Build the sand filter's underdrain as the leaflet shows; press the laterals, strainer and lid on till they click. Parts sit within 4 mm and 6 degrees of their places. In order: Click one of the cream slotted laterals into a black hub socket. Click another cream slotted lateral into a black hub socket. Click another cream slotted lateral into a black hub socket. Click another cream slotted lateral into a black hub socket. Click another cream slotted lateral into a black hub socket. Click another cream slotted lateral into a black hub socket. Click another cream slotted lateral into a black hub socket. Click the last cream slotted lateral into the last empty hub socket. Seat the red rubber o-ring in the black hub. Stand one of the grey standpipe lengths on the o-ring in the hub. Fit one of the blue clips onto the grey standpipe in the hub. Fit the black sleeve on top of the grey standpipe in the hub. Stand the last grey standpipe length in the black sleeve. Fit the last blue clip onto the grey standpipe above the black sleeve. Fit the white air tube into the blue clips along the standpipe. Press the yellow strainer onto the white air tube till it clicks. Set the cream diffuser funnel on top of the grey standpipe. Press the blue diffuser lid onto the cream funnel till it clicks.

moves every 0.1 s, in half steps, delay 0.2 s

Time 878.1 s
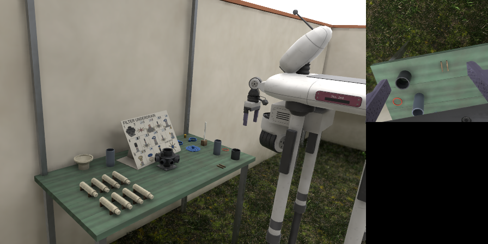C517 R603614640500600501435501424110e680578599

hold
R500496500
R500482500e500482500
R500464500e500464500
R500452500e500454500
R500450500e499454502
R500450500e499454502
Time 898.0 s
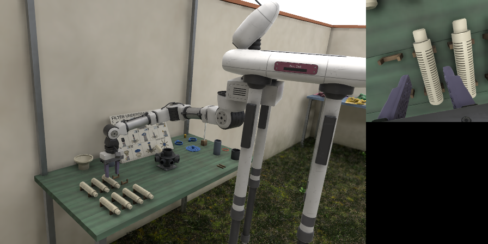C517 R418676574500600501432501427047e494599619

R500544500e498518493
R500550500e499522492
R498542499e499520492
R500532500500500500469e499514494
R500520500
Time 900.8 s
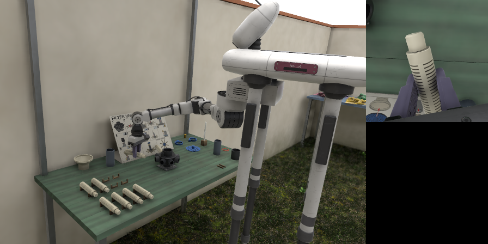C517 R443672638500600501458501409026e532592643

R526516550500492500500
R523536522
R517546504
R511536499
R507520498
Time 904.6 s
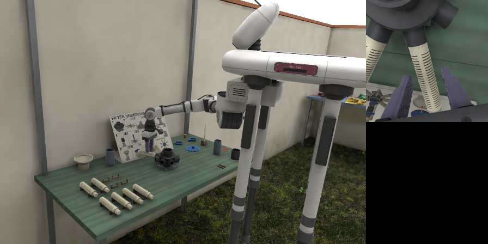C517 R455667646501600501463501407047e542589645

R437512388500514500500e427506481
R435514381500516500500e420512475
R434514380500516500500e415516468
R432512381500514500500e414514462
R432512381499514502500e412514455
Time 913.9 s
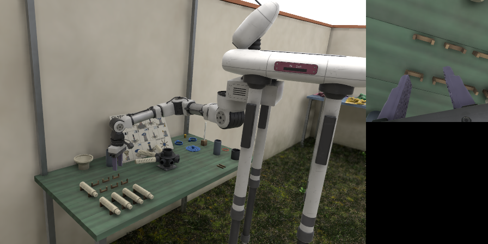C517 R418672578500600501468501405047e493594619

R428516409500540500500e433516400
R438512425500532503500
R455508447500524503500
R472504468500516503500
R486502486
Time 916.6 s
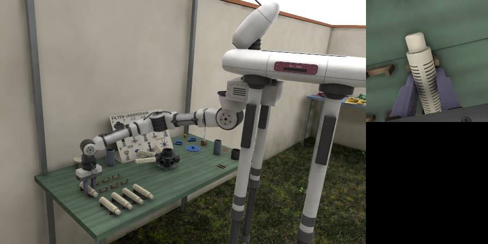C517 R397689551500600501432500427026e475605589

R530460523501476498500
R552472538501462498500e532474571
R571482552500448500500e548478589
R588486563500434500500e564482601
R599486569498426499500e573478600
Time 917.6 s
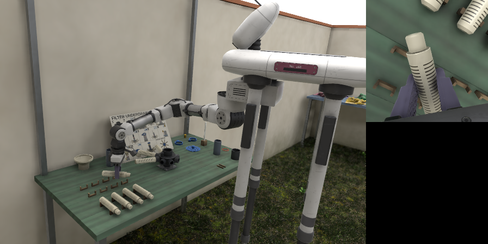C517 R432676576499600501517501401026e504591629

R605486574498420499500e607462556
R600486571500422500500e606462547
R594490565501428498500e601466535
R578488557501440498500e589466525
R562498547500454500500e569478514
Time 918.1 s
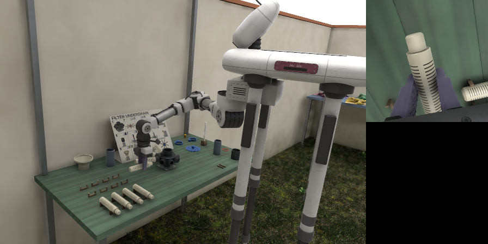C517 R461672597499600501582501443026e533582643

R543518536500470500500
R524536528500484500500
R513544519
R507536514501498498500
R502522507
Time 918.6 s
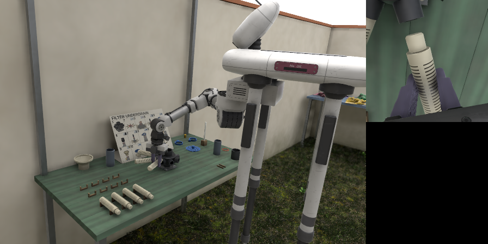C517 R472676606499600501594501465026e545582646

R499506502500500500500
hold
hold
R502500504
R504500508
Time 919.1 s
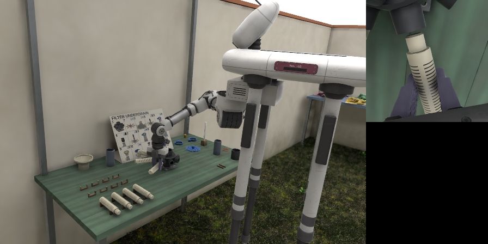C517 R472680607500600501594501465026e545584646

R505500512
R506500518
R508500522
R511500527
R513500529e517488501
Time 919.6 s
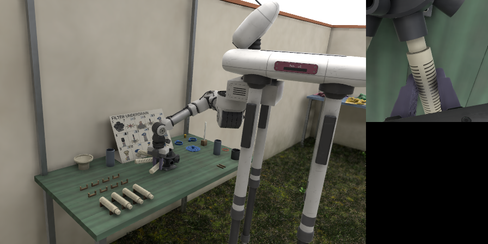C517 R474680611500600501594501465026e548584646

R513500532
R513502532
R511502527
R507502514
R502502501
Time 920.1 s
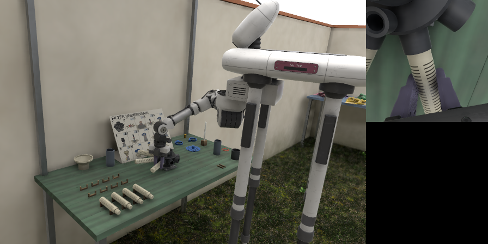C517 R474680612499600499594501466026e550583646

R503500500
hold
hold
R505498504501502498516
hold
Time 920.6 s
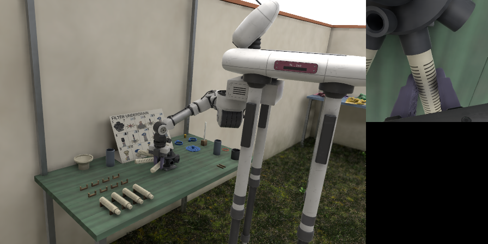C517 R474680612499600500594501466026e549583647

hold
R503496503
hold
R500494500
R498480499
R500462497
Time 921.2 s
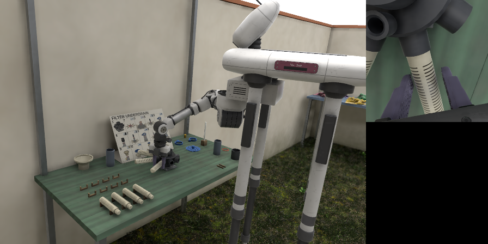C517 R475679612500600501594501465042e549582646

R501440496500504500500
R499426489500512500500e510454498
R495436472500528500500e490462494
R490460453500544500505
R487488434500562500500
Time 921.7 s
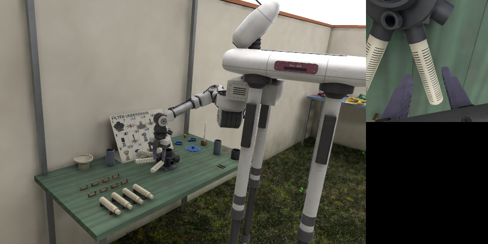C517 R474663608499600501587501452042e550574646

R484510422498574499500
R483520418498578499500e432526490
R483522418500578500500
R483522418500580500500
R483524418500580500500
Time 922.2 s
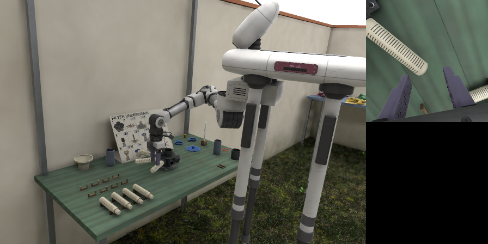C517 R470666589500600501544501410047e535578644

R484524419500580500500
R485524418499580502500e435546472
R484524419499580502500e436542470
R484524422500578500500
R485520433500568500500
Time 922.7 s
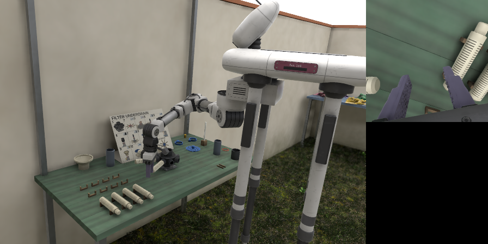C517 R465672567499600501472501404047e517590637

R486514444499554502500
R492510460499538502500
R495506475498526499500
R499504489
R500500497500504500500
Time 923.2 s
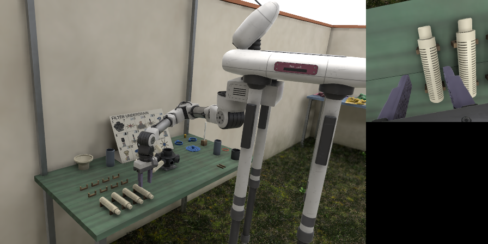C517 R462676554499600501433500426047e507600630

hold
hold
R498516499
R498532499
R498544499e496518492
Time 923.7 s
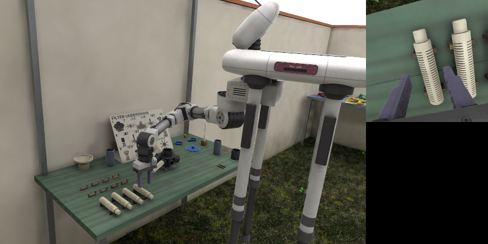C517 R462678553499600501432500427047e507601630

R498548499e498518493
R498542499e499518494
R500532500500500500469e499518494
R500518500e500510497
R500508500e500502500
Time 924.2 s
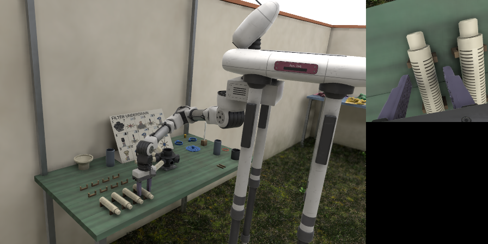C517 R462688553500600501432500427047e506606628

hold
hold
hold
hold
hold
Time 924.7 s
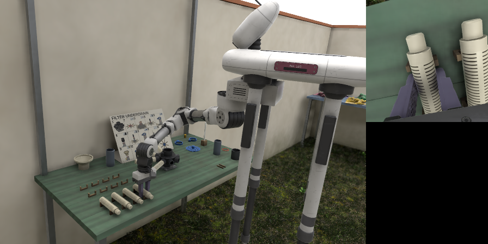C517 R462689553499600501432500427026e506606628

hold
R500482500
R502464501500496500500
R508456512500484500500
R516462521500468500500
R524472533500450500500e527454527
R532484543500434500500e536448532
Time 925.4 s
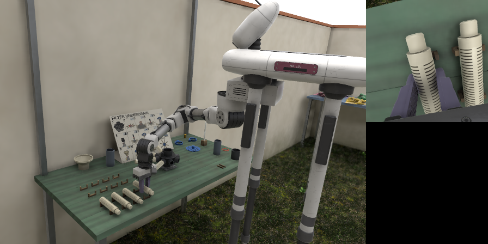C517 R464681555499600501441500419026e508601631

R537488549500424500500e544452532
R540490552500420500500e547448528
R539490553500420500500
R539490553501420498500
R537490552501420498500
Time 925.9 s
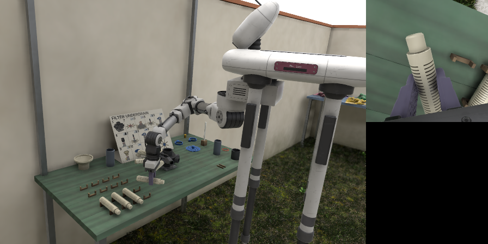C517 R473678568499600501506501400026e520587639

R539490550500420500500e551444517
R539490550500420500500e551438514
R539490553500420500500e553444508
R537490552500420500500e555446506
R537490552501420498500e550446503
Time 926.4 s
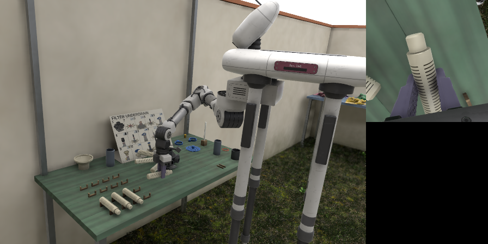C517 R484675582499600501572501430026e534573643

R539488550501420498500
R540490552500420500500e570472504
R539490553500420500500e576482503
R536490551500422500500e583496504
R532494545502430501500e571494499
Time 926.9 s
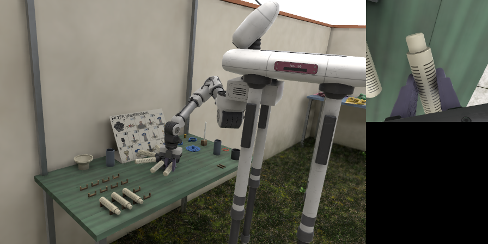C517 R493672595500600501599501489026e551562644

R526500540502442501500e558502499
R514518533500460500500e539528504
R504536524500478500500e519542508
R497542516
R495536512
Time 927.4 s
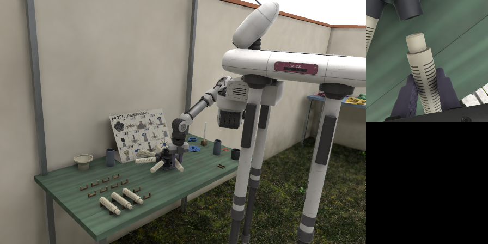C517 R500675606499600501591500541026e565567645

R496522507
hold
hold
hold
hold
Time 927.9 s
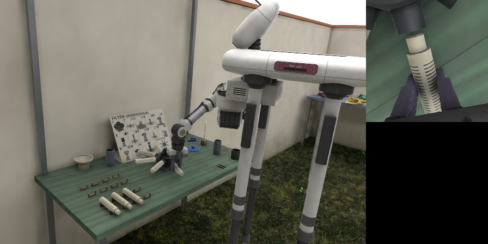C517 R499680608499600502591500542026e564571646

R499498502
R496498507
R494500513
R493500518
R489500522
R488500527
R487500528
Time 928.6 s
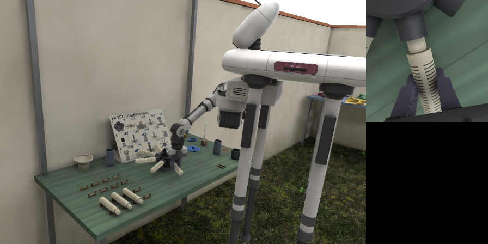C517 R498680611499600501591500542026e564570645

R487500528
R486500530
hold
R493502515
R500500503
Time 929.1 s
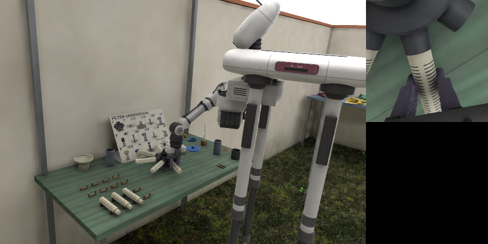C517 R497680613500600500591500542026e564570645

R500500500
hold
hold
R500498503503500500516
hold
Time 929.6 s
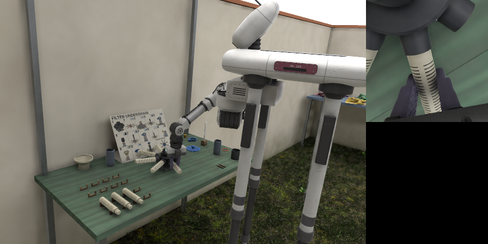C517 R497680613500600501591500542026e564570646

hold
hold
R500496500
R500494500
R500480500
R500460497
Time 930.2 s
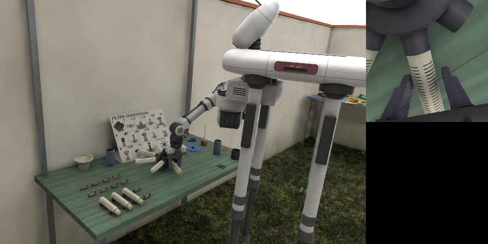C517 R497679613500600502591500542042e564569645

R496440492e506452490
R490430484500498500500e500446487
R475450461500494500500e471468494
R459480434500490500505e435500503
R442504410500486500500e398524506
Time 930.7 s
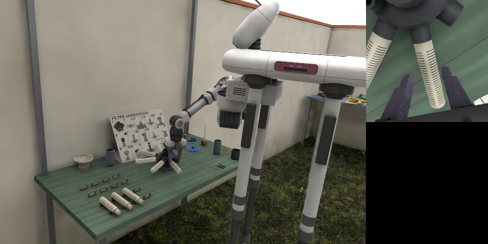C517 R494665609499600502590500544042e563559643

R432516394498482499500e374538501
R429520389498482499500e357544487
R427522387500482500500e357544475
R429522386499482502500e363544461
R429520386499482502500e367544447
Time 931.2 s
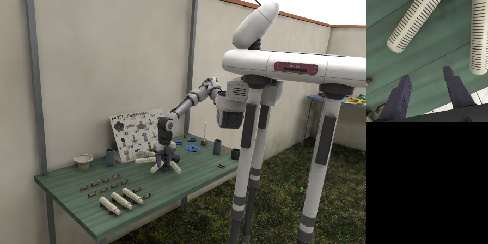C517 R478668585500600501583499556047e530569641

R427520387500482500500e374544436
R429520389500482500500e384538429
R437518398499484502500e402534426
R445516413499486502500e423530433
R460512435499490502500e449520452
